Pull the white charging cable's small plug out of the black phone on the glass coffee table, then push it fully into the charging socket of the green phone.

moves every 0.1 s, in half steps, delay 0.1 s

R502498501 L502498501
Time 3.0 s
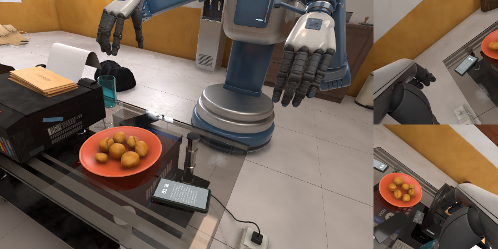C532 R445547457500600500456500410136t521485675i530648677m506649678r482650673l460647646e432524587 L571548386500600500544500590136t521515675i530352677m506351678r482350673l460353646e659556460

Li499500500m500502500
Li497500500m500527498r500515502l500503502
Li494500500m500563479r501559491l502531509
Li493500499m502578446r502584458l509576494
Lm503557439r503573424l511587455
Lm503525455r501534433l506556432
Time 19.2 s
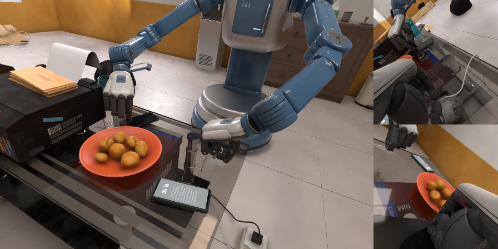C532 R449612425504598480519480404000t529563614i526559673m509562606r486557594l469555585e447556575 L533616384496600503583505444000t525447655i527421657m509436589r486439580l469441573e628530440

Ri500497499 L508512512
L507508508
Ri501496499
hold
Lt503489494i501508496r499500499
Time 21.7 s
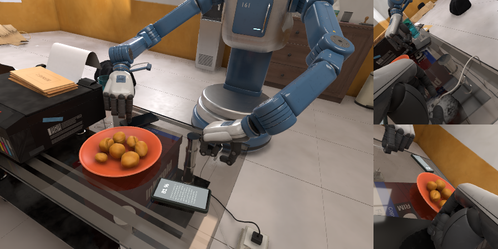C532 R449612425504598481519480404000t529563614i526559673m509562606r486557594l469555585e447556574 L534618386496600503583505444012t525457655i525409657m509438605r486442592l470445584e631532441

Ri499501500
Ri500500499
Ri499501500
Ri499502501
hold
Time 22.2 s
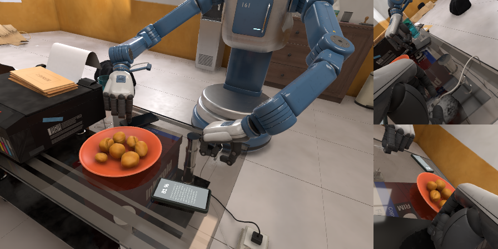C532 R449612425504598481519480404000t529563614i526559673m509562606r486557594l469555585e447556574 L534618386496600503583505444012t525457654i525409657m509438605r486443594l470445585e631532441

hold
hold
hold
hold
Ri499503501
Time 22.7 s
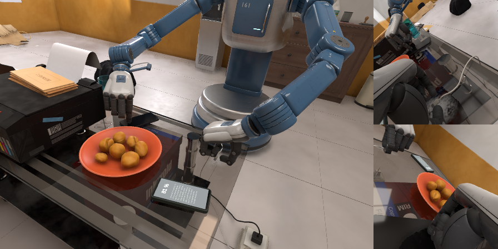C532 R449612425504598481519480404000t529563614i526559673m509562606r486557594l469555585e447556574 L534618386496600503583505444012t525457654i525409657m509438605r486443594l470445585e631532441

hold
hold
hold
hold
Ri499502501
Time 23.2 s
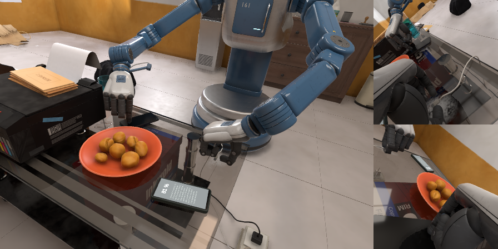C532 R449612425504598481519480404000t529563614i526559673m509562606r486557594l469555585e447556574 L534618386496600503583505444012t525457654i525409657m509438605r486443594l470445585e631532441

hold
Ri499501501
hold
hold
hold
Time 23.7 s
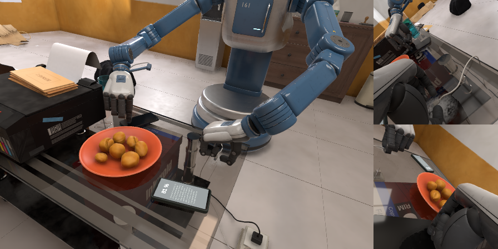C532 R449612425504598481519480404000t529562614i526558673m509562606r486557594l469555585e447556574 L534618386496600503583505444012t525457654i525409657m509438605r486443594l470445585e631532441

hold
Ri499503501
hold
Ri499505501
Ri498506502
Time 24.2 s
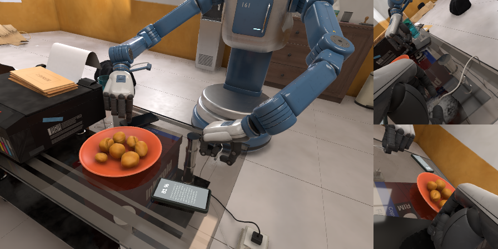C532 R449612425504598481519480404000t529562614i526559673m509562606r486557594l469555585e447556575 L534618386496600503583505444012t525457654i525409657m509438605r486443594l470445585e631532441

Ri498506502
hold
Ri499504502
L502498501
R503506503i499503501 L502486501
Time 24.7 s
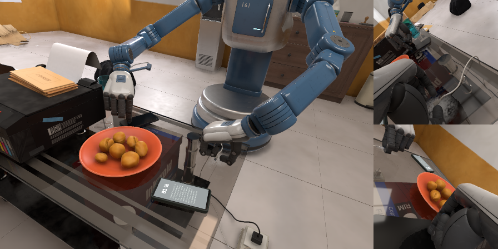C532 R449612425504598481519480404000t529563614i526560673m509562606r486557594l469555585e447556575 L534618386496600503583505444012t525457654i525409657m509438605r486443594l470445585e631532441

R503492503i499503501 L502472501
R503474503i499502501 L504458505500486500500
R502454501 L508450512500472500500
R503438495i499504502 L516450518502460499500e599488488
R507434490498502501500i499505502 L515454523502458501500
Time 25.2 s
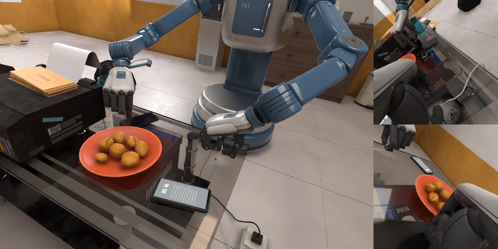C532 R450607425503598481519481404000t529563614i525562674m509562606r486557594l469555585e446555575 L535610387497600502589504454012t525457654i525409657m509438605r486443594l470445585e641530438

R509444483496506499500i499505502 L511472518502448501500e588480493
R511454480493508498500i500502501 L505486509502440501500e574456489
R511466480491508498500 L502496501502438501500e551434483
R508474483494508500500 L502496499502448501500e531432485
R509482487496506499500 L502498501501456502500e517436487
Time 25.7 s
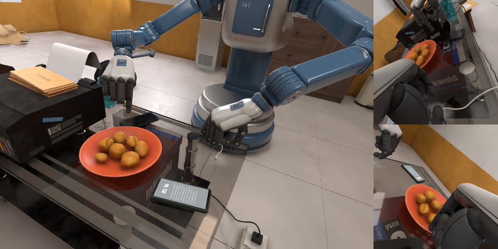C532 R451595421503597476514476404000t529563614i525568677m509562606r486557594l469555585e445553573 L536605389497600503600503500012t525457654i525409657m509438605r486443594l470445585e661520435

R509484489496504499500 L501498502501460502500e502436487
R507484490496504501500 L501496502501462502500e492436488
R507484490496504501500 L501494502500462500500
R505484490496504499500 L502496501500462500500
L501498502500462500500
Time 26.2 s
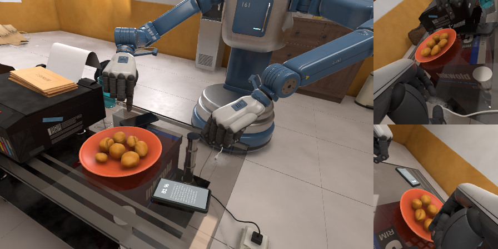C532 R453591417502596473510473404000t529563614i525568677m509562606r486557594l469555585e446553572 L537605390496600503594503534012t524457654i525409657m509438605r486443594l470445585e663503432

L501498502501462498500e487484498
L499498502501462498500
L501496502499462498500
R502496501 L501500502499462498500e490516501
L501498502501458498500
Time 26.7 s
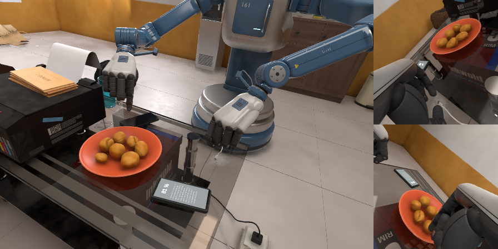C532 R453591417503596472509472404000t529563614i525568677m509562606r486557594l469555585e446553572 L537605390496600503578501563012t525457654i525409657m509438605r486443594l470445585e663499431

L499498502501444498500
L501500502501430498500e463530501
L499500502501418498500
L498498501503402495500e415528502
L499500502504390493500
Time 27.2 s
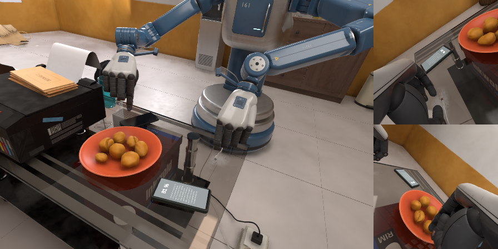C532 R453591417503596472509472404000t529563614i525568677m509562606r486557594l469555585e446554572 L537605389494600503531499595012t524457654i525409657m509438605r486443594l470445585e658504431

R500498500 L499498502506384492500e370530511
L501500504506382492500
L501498502505382490500e356534528
L500500506507388490500
L500500506506406492500
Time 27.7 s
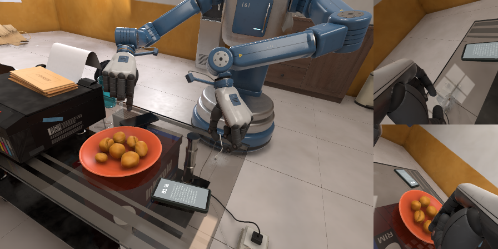C532 R453591417503596472509472404000t529563614i525568677m509562606r486557594l469555585e446553572 L537605389493600502436494577012t524457654i525409657m509438605r486443594l470445585e632512434

L502500506504430493500
L502500506503462495500
hold
L503500503501498498500
hold
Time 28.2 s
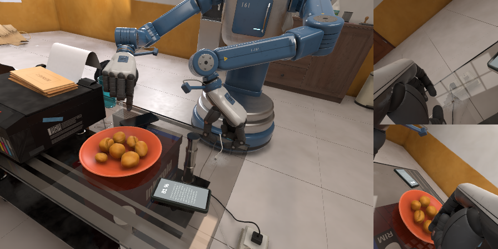C532 R453591417503596472509472404000t529563614i525568677m509562606r486557594l469555585e446554572 L537605389495600502410495544012t524457654i525409657m509438605r486443594l470445585e616517440

hold
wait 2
R502496501
R504494501
hold
hold
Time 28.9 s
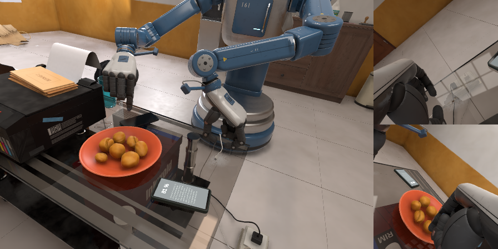C532 R453590417503596472509472404000t529563614i525568677m509562606r486557594l469555585e446554572 L537606389496600503410495544012t524457654i525409657m509438605r486443594l470445585e615517440

hold
L503510497506502513500t500498500i500503499
L506524492512502526500t500495500i500506499e543514490
L511534488516502535500e565520487
L507532490516502535500i500504500
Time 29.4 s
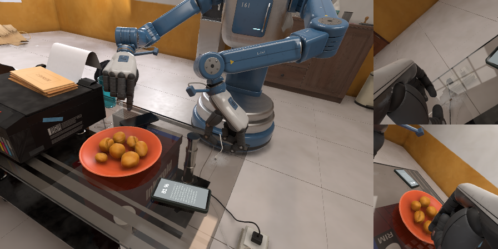C532 R453590417503596472509472404000t529563614i525568677m509562606r486557594l469555585e446553572 L537609389486599508412484544008t525454654i525413656m509438605r486443594l470445585e619518439

L506528492512502528500t500502500i500501500
L505528494508502519500t500498498i501504498m500500498r500499498l500500498
L503524497t500501500i500501500m499500500r500499500l500500499
L504520499m500500501
L501516502t500496500i500504499m500500499r500500499l501500499
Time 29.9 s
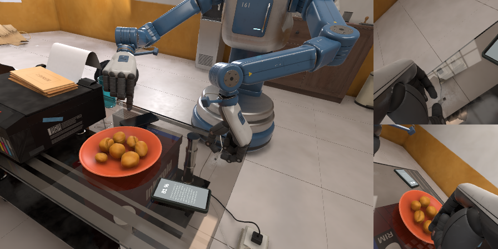C532 R453590417503596472509472404000t529563614i525568677m509562606r486557594l469555585e446553572 L536616388470594516417466544004t525453653i526416656m509438604r486443593l470445584e630523438

L502514501t500499501i500499500m500500501r500500501l501500501
hold
Lt500501501i499496502l500500501
Li499495503
R502498499 Li499495503
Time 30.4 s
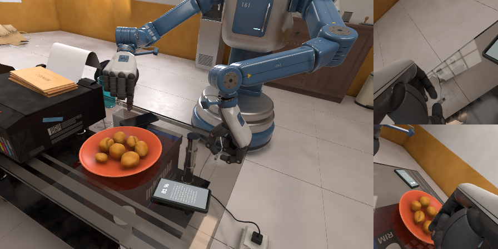C532 R453590417503596472509472404000t529563614i525568677m509562606r486557594l469555585e446553572 L536617387471594515416467544002t525452655i526418655m509439605r486442594l470445585e629524438

Li499494504
L499508502
L495504504
L494504502i500494503m499499500
R501498502 L496504501
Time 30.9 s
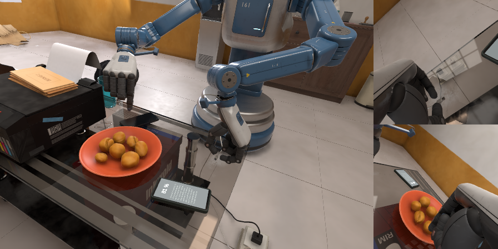C532 R454590417503596472509472404000t529563614i525568677m509562606r486557594l469555585e446554572 L536617388471595515416468544004t525451655i525415657m509439606r486442594l470445585e628524438

Lm499500500
hold
R502496499
Lt500498500i500501500
Lt500495500i501506500
Li501506499
Lt500496500i501506500
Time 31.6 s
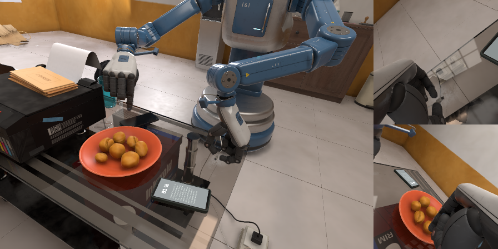C532 R453590417503596472509472404000t529563614i525568677m509562606r486557594l469555585e446553572 L535617387471595515416467544002t525450655i526416657m508438606r486442594l470445585e628524438

Lt500497500i501505500
Lt500497500i501505500
Lt500496500i501505500
Lt500499498i499500499m500500499r500500499
Lt501497497i500501499m501500496r500500496l501499497
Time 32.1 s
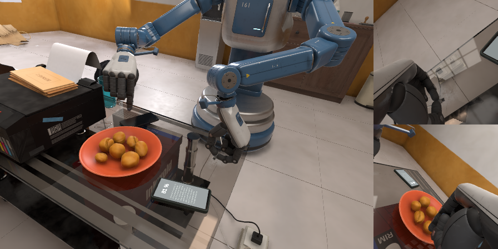C532 R453590417503596472509472404000t529563614i525568677m509562606r486557594l469555585e446553572 L535617388470594515416467544000t524446656i528425656m508438606r486442594l470445585e628524438

Lt501496496i500501498m501500495l501499496
Li500501499m501500495r500500496
Lt500496499i499502500m501500495r500500496l501499496
Lm500500496r500500496
Lm500500496r500500496l501499497
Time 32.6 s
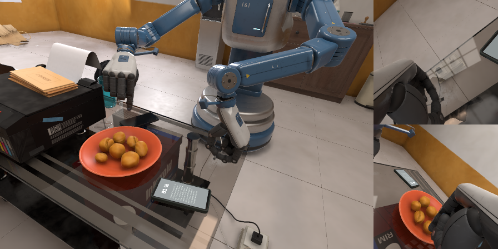C532 R453590417503596472509472404000t529563614i525568677m509562606r486557594l469555585e446553572 L535618388470594516417466544000t524444653i528426654m509438599r486442589l470443580e628525439

Lt501495498i500502500m500500496r500499496l500499497
Lm500500496r500499496l500500497
Lm500500496r499499496l500499497
Lm500499496r499499496l500499497
hold
